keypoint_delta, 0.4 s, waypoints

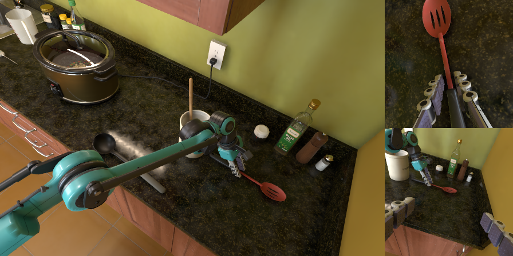R 197 552 22, 41 38 83, 90 -2 -43, 116. L 262 768 428, 44 89 -15, -56 14 -81, 21. Camera 793, 8 77 63, 99 -10 0

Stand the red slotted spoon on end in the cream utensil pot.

R501500500499501501499501501 L500502500514497516490503482
